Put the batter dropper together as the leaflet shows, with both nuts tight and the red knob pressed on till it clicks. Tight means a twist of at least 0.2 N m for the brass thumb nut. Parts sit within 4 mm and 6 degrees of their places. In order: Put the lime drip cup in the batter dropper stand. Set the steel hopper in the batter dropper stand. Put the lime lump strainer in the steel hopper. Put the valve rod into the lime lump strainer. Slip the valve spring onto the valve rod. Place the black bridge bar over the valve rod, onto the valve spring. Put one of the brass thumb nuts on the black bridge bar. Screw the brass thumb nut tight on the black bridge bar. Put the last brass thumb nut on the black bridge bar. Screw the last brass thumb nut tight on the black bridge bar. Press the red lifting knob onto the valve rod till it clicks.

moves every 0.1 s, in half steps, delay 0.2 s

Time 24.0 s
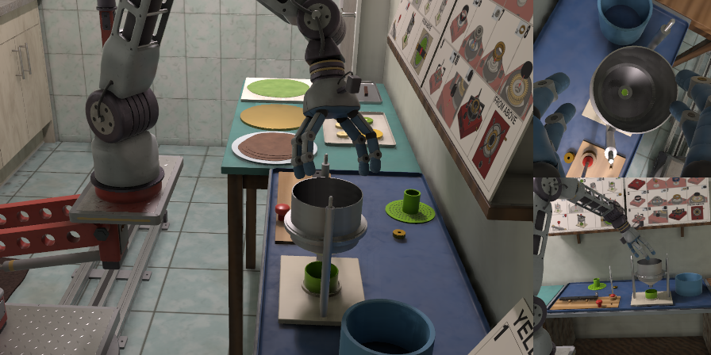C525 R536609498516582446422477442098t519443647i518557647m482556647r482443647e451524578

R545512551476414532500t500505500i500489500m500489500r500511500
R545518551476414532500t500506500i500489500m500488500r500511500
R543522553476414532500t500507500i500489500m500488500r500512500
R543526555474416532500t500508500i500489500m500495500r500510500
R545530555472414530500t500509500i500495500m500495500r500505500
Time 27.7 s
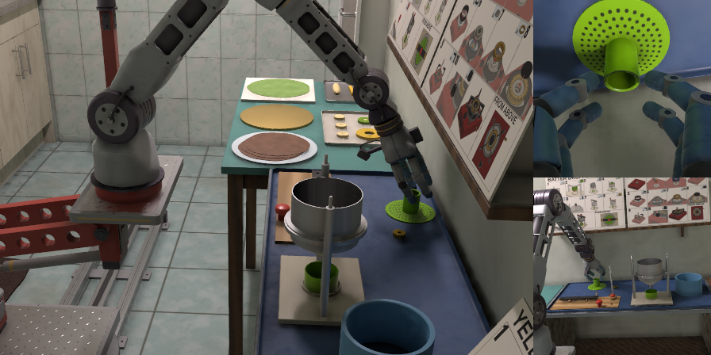C525 R587653566549587490521500598039t519473647i518528647m482528646r482472646e484540586

Rt500504500i500495500m500496500r500505500
Rt500501500i500498500m500498500r500502500
Rt500506498i500491497m500492498r500508498
Rt500511496i500484494m500485495r500514495
Rt500514495i500480493m500482494r500518494
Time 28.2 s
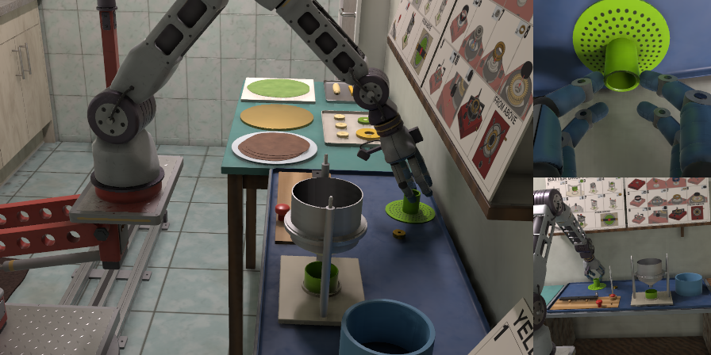C525 R587653566549587490521500598031t519476646i518524646m482521645r482479645e484540586

Rm500488496r500512496
R500498500t500515496i500480494m500493498r500508498
R500486500t500513496i500483495m500499500r500501500
R496468500t500510498i500486497m500503502r500497502
R482450496t500507498i500489497m500507503r500493503
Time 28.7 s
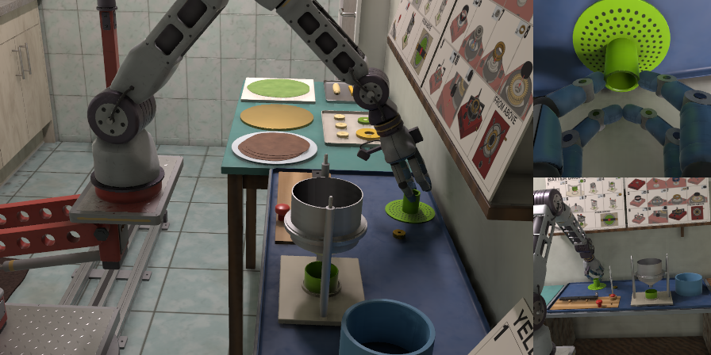C525 R587652566549587490521500598030t519478646i518524646m482507641r482493641e483540586

R464440493502500502500t500505499i500491498m500508503r500491503
R452446493502500504500t500504499i500493499m500508503r500492503
R452462493502502504500t500503499i500494499m500507502r500493502
R470482494t500503499i500495499m500505501r500495501
R488494496500500502500i500496499m500504501r500496501
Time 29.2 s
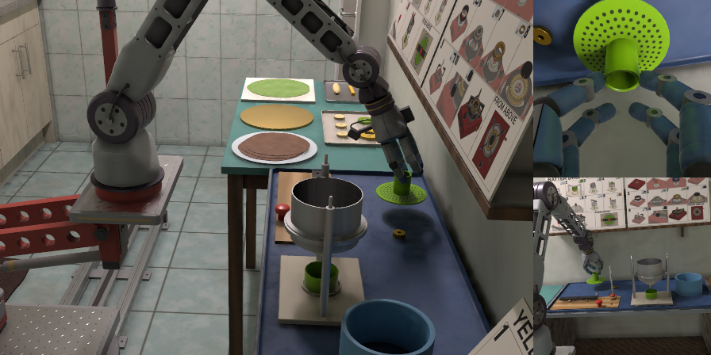C525 R577639564547588490522499598031t519477647i518524647m482518645r482482645e472532587

Rt500502500
R500500500t500504499i500493498m500499500r500501500
R500500500t500506499i500491498m500497499r500503499
R498492490r500504499
R492480474500500502500i500493498r500502499
